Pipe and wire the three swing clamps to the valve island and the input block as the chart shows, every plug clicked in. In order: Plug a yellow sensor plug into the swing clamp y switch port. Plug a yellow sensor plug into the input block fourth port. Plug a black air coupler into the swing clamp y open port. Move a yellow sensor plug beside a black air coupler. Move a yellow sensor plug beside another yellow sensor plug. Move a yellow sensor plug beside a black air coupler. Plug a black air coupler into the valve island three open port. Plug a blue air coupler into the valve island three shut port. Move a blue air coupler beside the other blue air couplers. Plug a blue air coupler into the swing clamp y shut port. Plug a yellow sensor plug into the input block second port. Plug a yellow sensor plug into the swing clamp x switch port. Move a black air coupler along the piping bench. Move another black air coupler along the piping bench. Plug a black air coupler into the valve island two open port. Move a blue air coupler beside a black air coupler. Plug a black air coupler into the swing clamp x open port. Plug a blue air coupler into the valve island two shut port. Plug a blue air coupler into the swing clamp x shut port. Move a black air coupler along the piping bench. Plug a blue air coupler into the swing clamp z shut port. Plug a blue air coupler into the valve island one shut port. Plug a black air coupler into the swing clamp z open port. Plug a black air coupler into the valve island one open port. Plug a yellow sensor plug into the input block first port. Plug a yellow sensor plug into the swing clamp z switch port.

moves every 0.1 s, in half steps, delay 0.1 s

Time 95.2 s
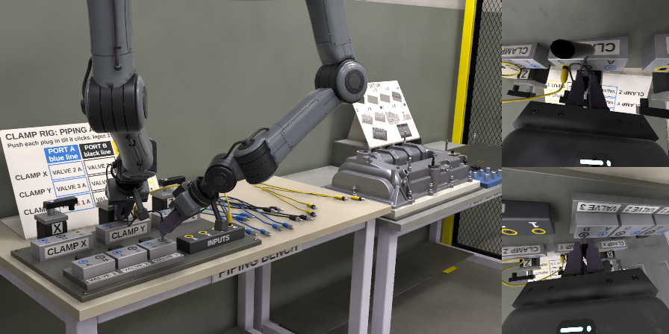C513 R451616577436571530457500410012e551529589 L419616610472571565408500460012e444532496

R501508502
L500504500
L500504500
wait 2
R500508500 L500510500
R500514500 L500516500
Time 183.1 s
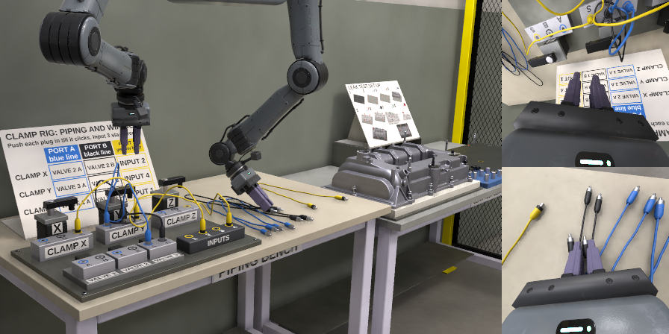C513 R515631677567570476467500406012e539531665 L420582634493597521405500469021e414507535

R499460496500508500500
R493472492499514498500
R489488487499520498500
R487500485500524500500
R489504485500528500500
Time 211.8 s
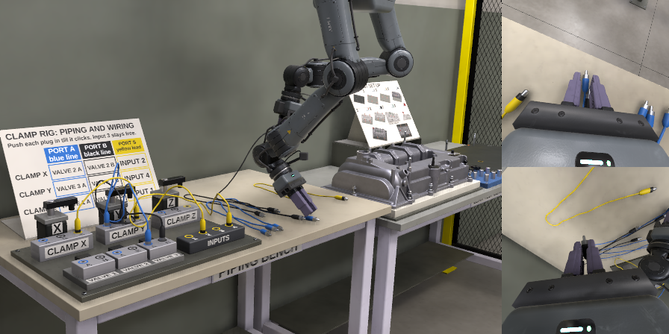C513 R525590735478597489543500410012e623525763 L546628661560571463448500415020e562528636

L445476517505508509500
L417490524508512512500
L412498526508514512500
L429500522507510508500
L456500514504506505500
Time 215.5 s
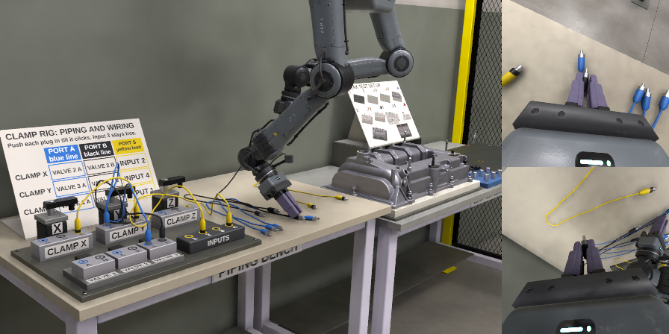C513 R525590735478597489543500410012e623525763 L536632663562571465450500413012e553531641

R503500501 L501460502506500513500
R507494508501508502500 L501452502509500516500
R514488519501516502500 L495450504512500517500
R524484530499522504500 L485450505513502521500
R529480539500530506500 L472450505515502527500
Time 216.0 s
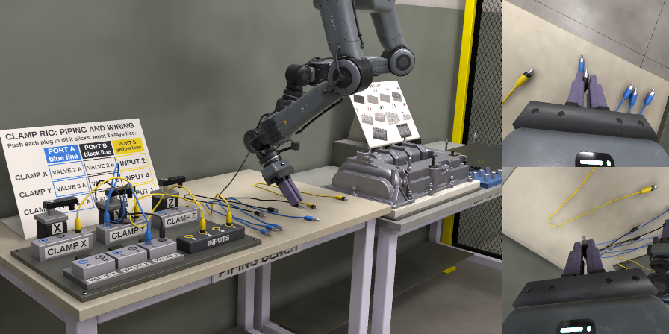C513 R527589737477597491537500407012e626523765 L535622663552580471451500413012e565527632

R532478542499534504500 L466448506517500528500
R532478542499534504500 L463448508517500528500
R532478542500534506500 L462450506516500531500
R533476544502532506500 L463450508518500530500
R533476544501532504500 L463448508517500528500
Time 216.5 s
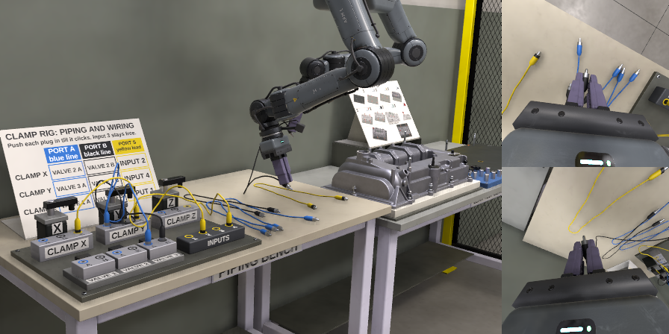C513 R535583748470595498507500400012e637514775 L526607665528595484450500414012e574521619

R533478544500534506500 L462448506516500531500
R532478542500534506500 L462448506518500530500
R532478540501530504500 L462446506517502528500
R525484534501524504500 L461446508518502530500
R516490524501518502500 L460446506518500530500e443464407
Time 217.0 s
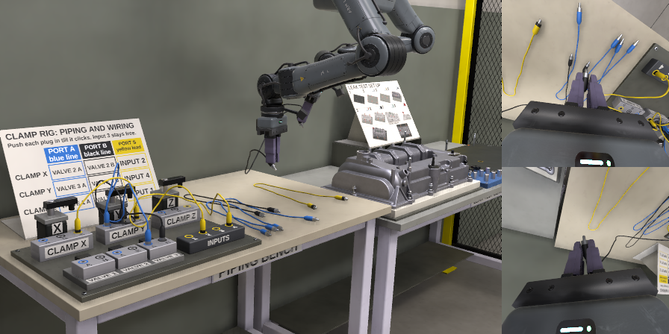C513 R545576760467594508476500403012e646504783 L516592667500600500449500414012e575513603

R508494512 L463444508517500528500e417462402
R501498504 L463444510517500528500e406460414
L471454507516500524500
L478466503510500520500
L485482500506500511500
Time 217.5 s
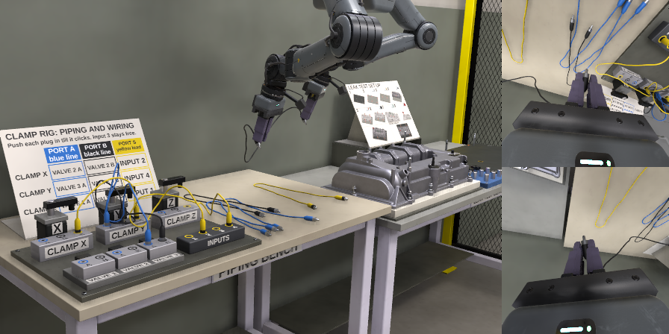C513 R547575763467594511468500405012e648502784 L506577669474595516449501414012e555503580

hold
L500500500
hold
hold
hold
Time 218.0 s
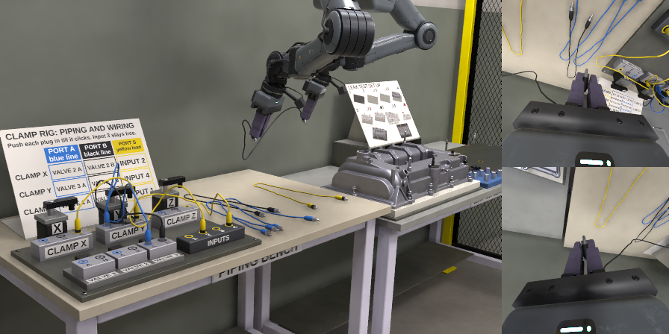C513 R547575763467594511468500405012e648502784 L504575669469593518449500414012e552502578

hold
hold
hold
hold
hold
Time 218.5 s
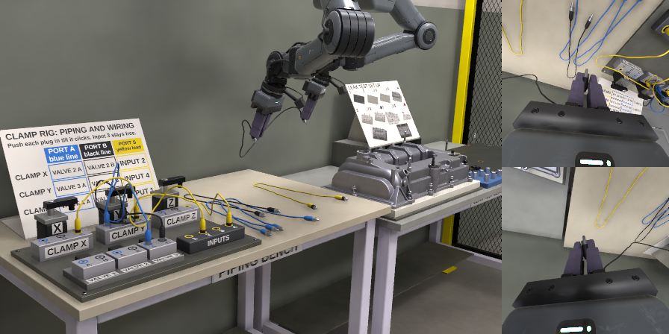C513 R547575763467594511468500405012e648502784 L504575669469593518449500414012e552502578

hold
hold
hold
hold
hold
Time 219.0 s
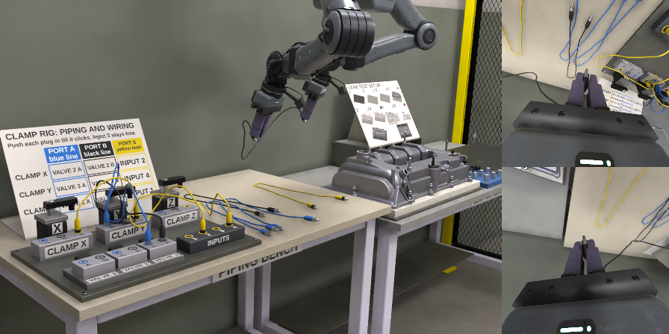C513 R547575763467594511468500405012e648502784 L504575669469593518449500414012e552502578

hold
hold
hold
hold
B500501500
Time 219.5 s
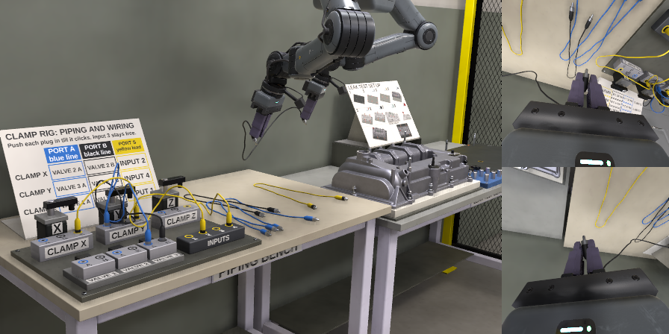C513 R547575763467594511468500405012e648502784 L504575669469593518449500414012e552502578

B500504499
B499508498
B499514496
B499520495
B498525494
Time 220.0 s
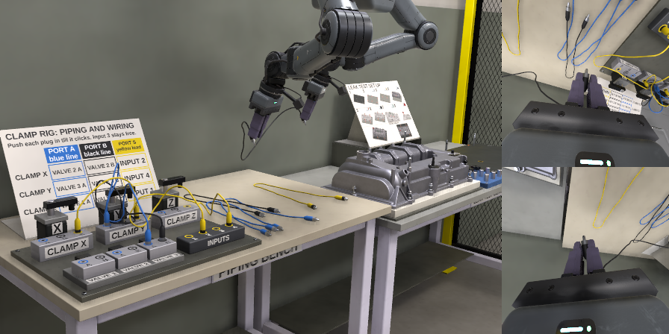C513 R546575759467594511467500405012e647502780 L502575666470593519448500414012e550502575

B497530493
B497535491
B497540490
B497545489
B496549488
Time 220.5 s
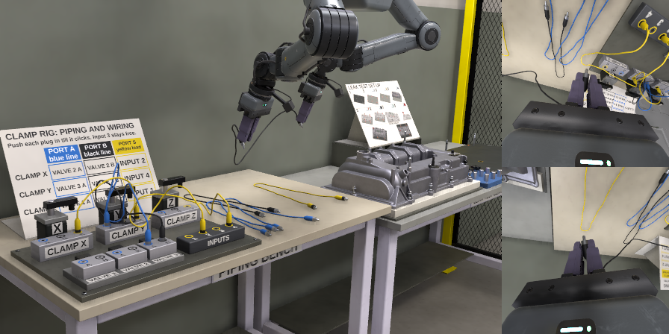C513 R541575742467594513464500407012e644502761 L494575650470593520445500416012e540502559

B496552487
B496556486
B496559486
B495562485
B495565484
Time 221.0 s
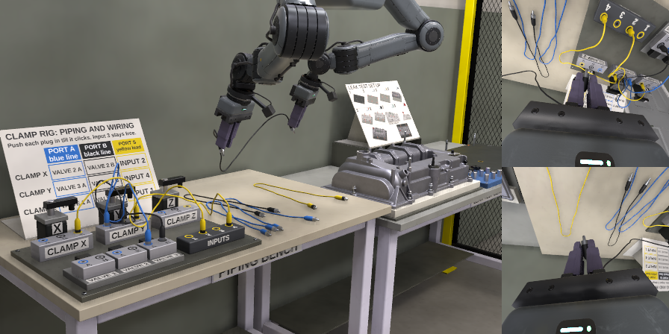C513 R533575714468594514460500409012e636502729 L481575625471593521441500419012e522502533

B495568483
B495569483
B495570483
B495571483
B495571482
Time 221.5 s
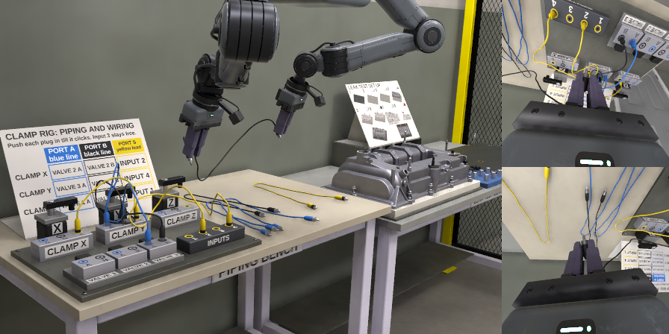C513 R520575681469594516454500411012e624502689 L462575595473593523436500423012e498502501

B495572482
B495571482
B495570483
B495569483
B496568483
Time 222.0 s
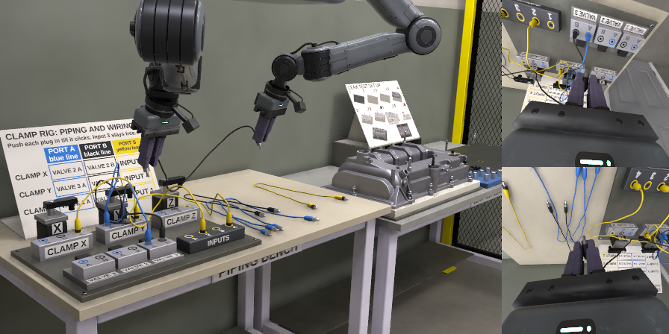C513 R504575647470594518448500415012e609502649 L441575566474593525431500428012e470502470

B496566484
B495563485
B495560485
B496557486
B496553487
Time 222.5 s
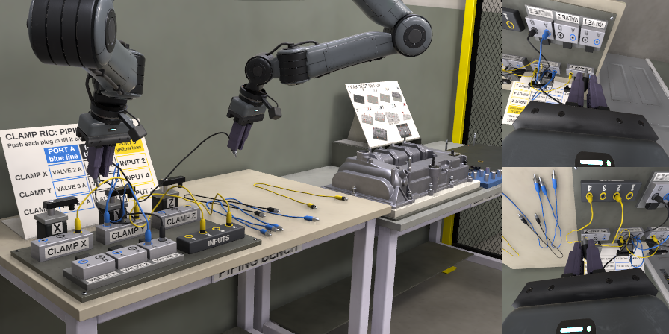C513 R488575618471594520442500418012e592502613 L420575541476593526426500432012e443502443

B496549488
B497545489
B497541490
B497536491
B498531492
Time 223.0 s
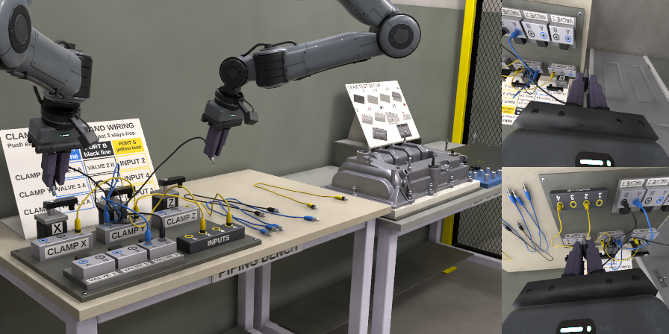C513 R476575598472594522439500421012e579502587 L404575524477593527423500436012e421502424

B498526493
B498521495
B499515496
B499510498
hold
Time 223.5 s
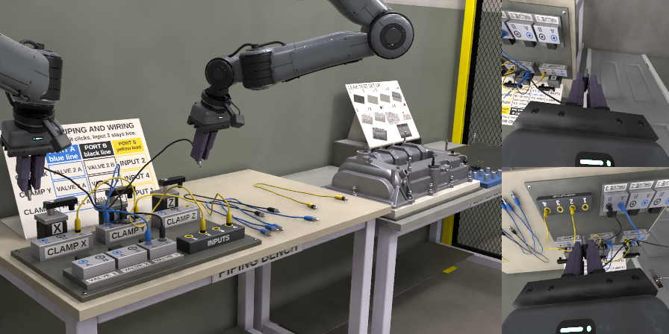C513 R469575589473594522437500422012e572502574 L396575516478593528422500437012e410502415

hold
hold
hold
hold
hold
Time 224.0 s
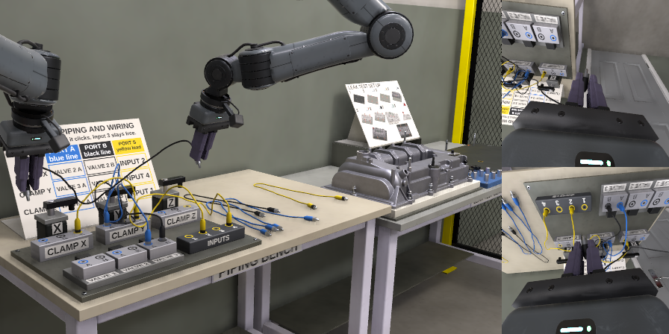C513 R469575589473594522437500422012e571502573 L396575516478593528422500437012e410502414

hold
hold
R486506490503498503500 L497504518503504501500
R470514478505494509500 L495510537507508502500
R453524464509490516500 L491516559510514505500
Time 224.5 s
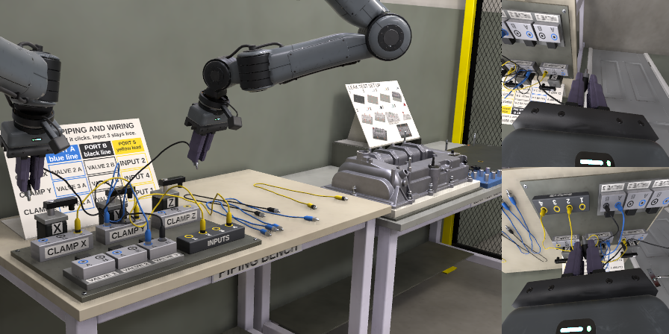C513 R467576587470593523438500421012e570503573 L396576519478593530421501439012e410503415

R441530452512488519500 L493520578514518506500
R431534446513486521500 L490522589516520505500
R425536442514486523500 L488522596517522507500
R424536440514486525500 L490524600519522507500
R426536439512484526500 L491524597519522507500
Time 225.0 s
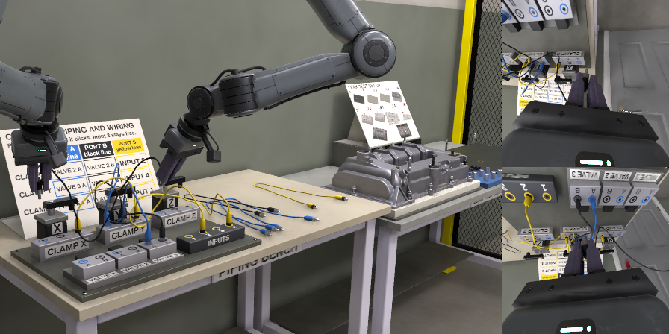C513 R449585573450582529448499414012e560513563 L393582542479586546411503455012e409514427

R443540451510486520500 L491524597519524507500
R460546466507492515500 L491524599517524507500
R474550477503494510500 L491526597517522507500
R486552488502496506500 L491528591516522505500
R494558494501498502500 L493532571514516504500
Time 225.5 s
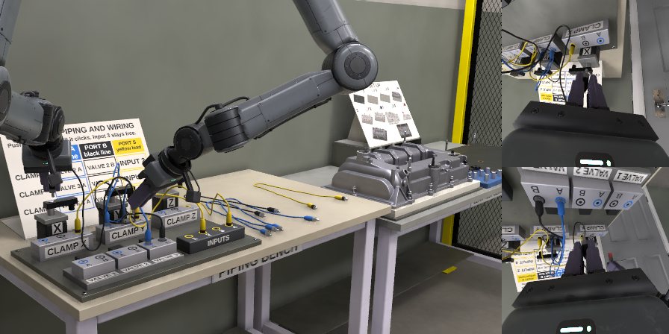C513 R436597563436571530457499410012e550519558 L390589569485576564403502475012e406524445

R497560497 L495538550509512503500
R502552499 L498546528505508503500
R501538502 L498550515503504501500
R502522499 L500556506
L498556501
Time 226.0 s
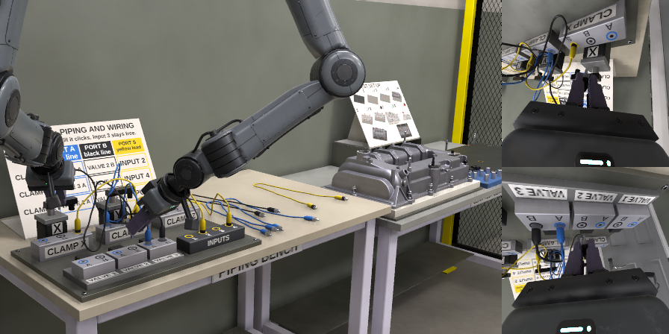C513 R436611562436571529457499410012e544523557 L389601580489571569401501484012e404528457

L499548498
L500536500
L500520500
hold
hold
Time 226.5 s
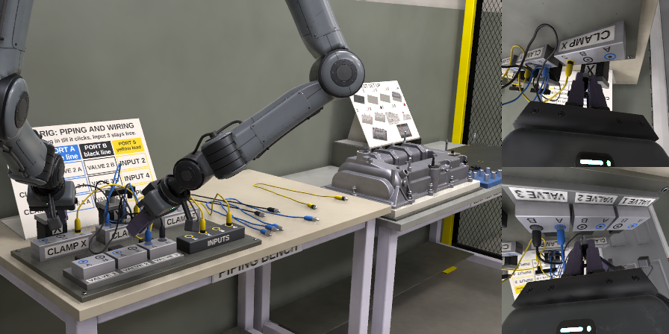C513 R436611562436571529457498410012e544523556 L389611580489571569401501484012e405529462

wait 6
R501500502
hold
hold
hold
R498510501 L500512500503500501500
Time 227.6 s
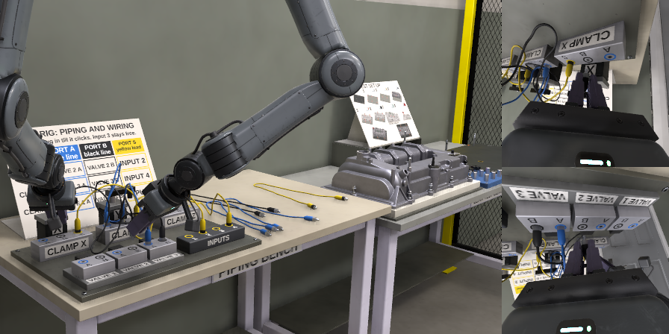C513 R436611562436571529457498410012e544523557 L389611579489571569401501484012e405529462

R499522503 L500522500
R501522502 L500522500
R500516500 L501516502
R500514500 L500514500
R500512500 L500512500
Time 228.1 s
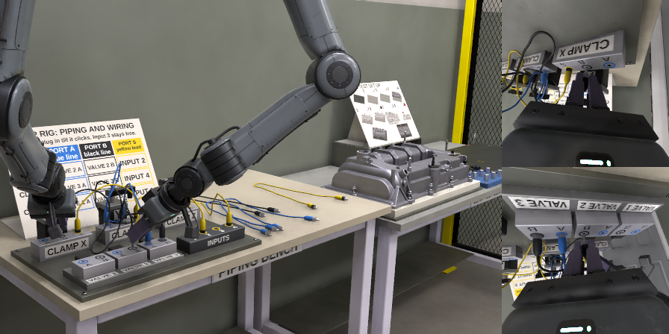C513 R436615563436571529457499410012e541524556 L389616580489570570401501484012e406530464

R500506500 L500508500
R501504502
hold
hold
R501508502 L500508500
R501514502 L500514500
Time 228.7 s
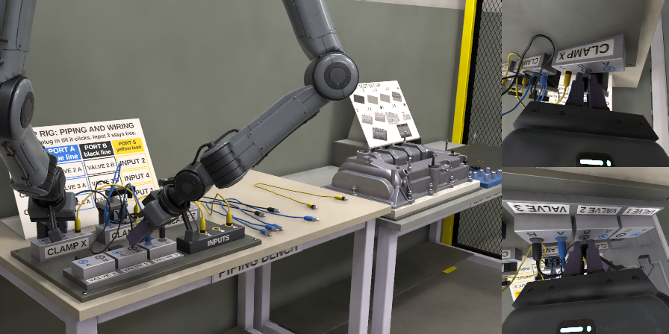C513 R436617562435571529457498410012e541524556 L389617579489570570401501484012e406530465

R501516502 L500516500
R501518502 L500518500
L500518500
R501510502
hold
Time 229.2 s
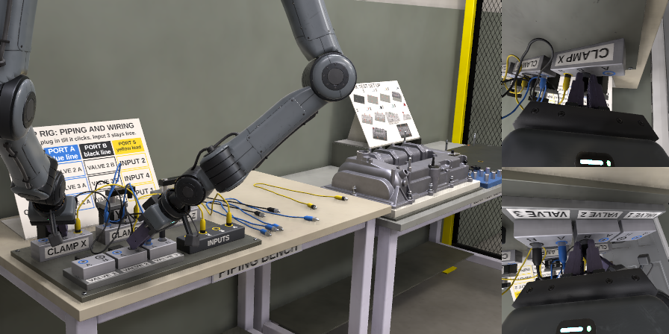C513 R436619562435570530457498410012e539525556 L389619580489569571401501484012e406530467

hold
R501506502499500498514 L500506500498500501514
R501500502500500500509 L499502498500500500508
L500500500
hold
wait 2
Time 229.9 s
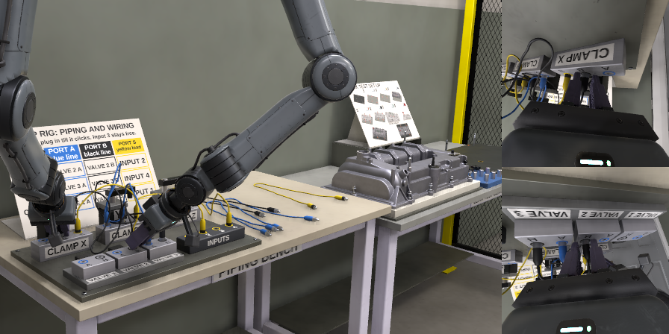C513 R436619563435570530457498410021e540525556 L389619580489569571401501484020e406530466

R499498498 L501500497
R501496497 L501496496
R513484494 L502482485
R522468489 L503466476
R525458486e538482507 L506454471500498500500
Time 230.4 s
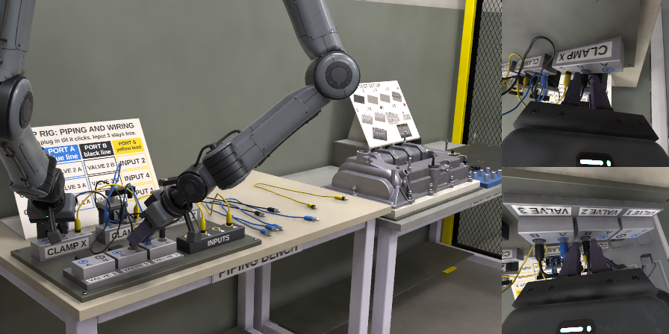C513 R438616562435570530457498410021e541524556 L389616577489569571401501484020e406530464

R524450490 L504446472500496500500
R519436494 L500430481500490500500
R513426494 L500416487500484500500e508488458
R508420500499500498500 L502414485497482499500
R506420506499500496500 L504422474493482498500
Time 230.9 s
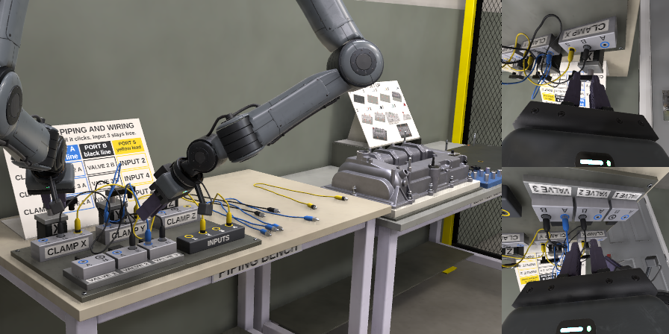C513 R443599559435570529457498410021e553518557 L390597571482570569403501475020e407526450

R515436514497500490500 L512444452488484495500
R528456523493502483500 L520466429481488491500
R539474530488502476500 L526482410474490491500
R545486536487502473500 L531490400472492490500
R550492539487502471500 L534496395470494486500
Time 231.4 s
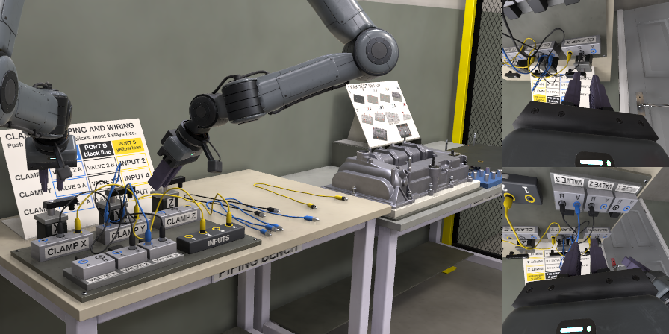C513 R450585565447581524456498410021e561512561 L395585553479582554407501462020e411521437

R550492539486502469500 L531496394469494487500
R550492539486502469500 L531494394469492489500
R549494537486500469500 L532496396469492489500
R543494530488500474500 L528496409474494489500
R533494525491502480500 L522496430481496491500
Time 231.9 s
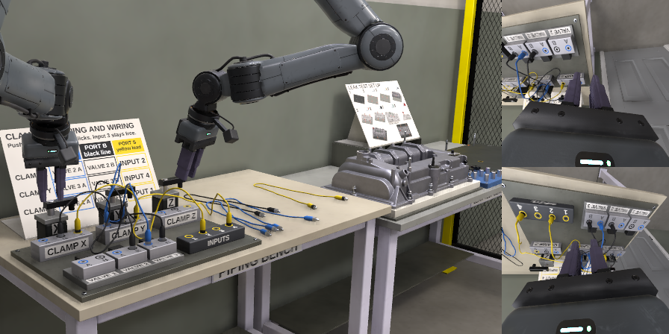C513 R464583576473595513455499411021e565508569 L404583524487595527410501456020e414510422

R519498513 L513500460488498495500
R506500505499500496500
hold
hold
B500499500
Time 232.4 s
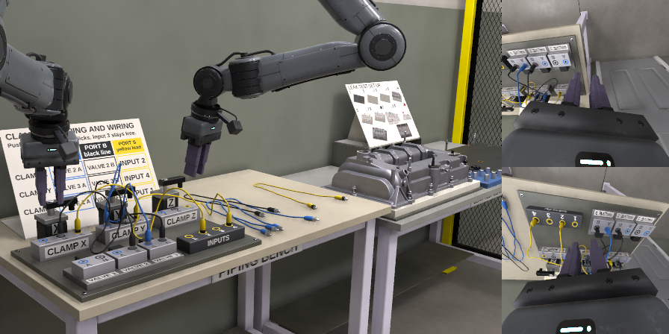C513 R468582578480597510455500411021e566507564 L406582517490597521411500455020e416507418

B504495497
B511488492
B518479487
B525470483
B530463478
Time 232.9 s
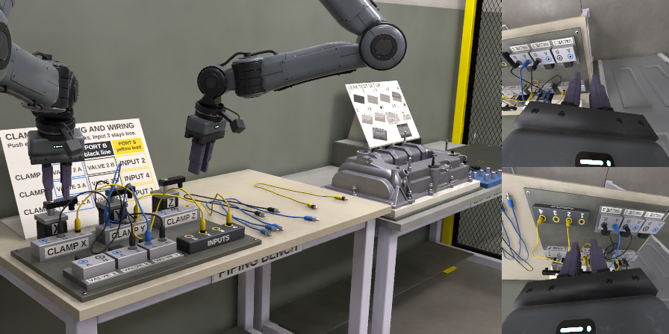C513 R470582587480597511452500412021e568508569 L407582527490597521410500457020e415507426

B535458475
R500500500 B538454472
B540452471
B540451470
B539452471
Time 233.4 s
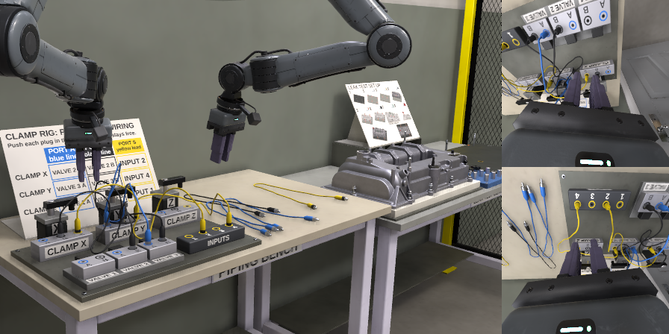C513 R482582619482597513443500418021e576508590 L413582566493597522406500467020e410507463

B537454472
B534458475
B530464478
B525471482
B518479487
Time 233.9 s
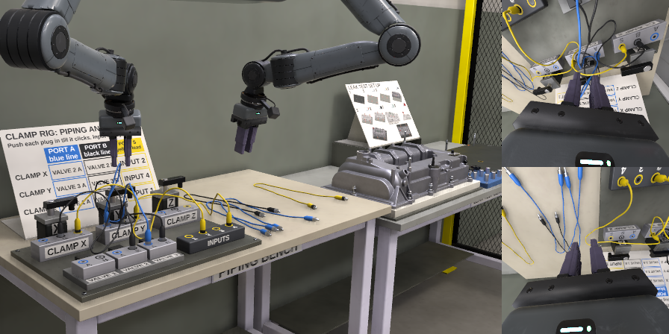C513 R496582647483597515435500424021e588508609 L422582602495597522403500476020e409507501

B511487492
hold
hold
L499500496
hold
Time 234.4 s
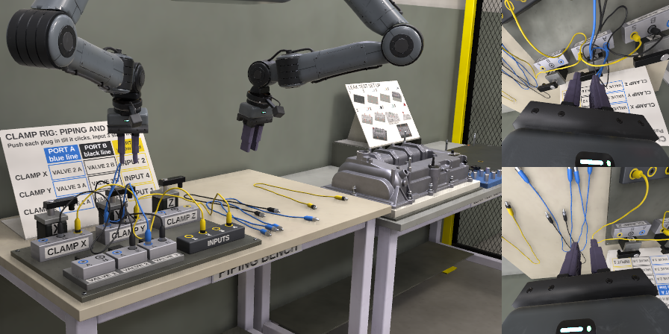C513 R499582652483597515434500425021e591508614 L424582608495597522402500478020e409507511

hold
hold
R502512499496500495500
R503524497491500490500
R505538494484502484500
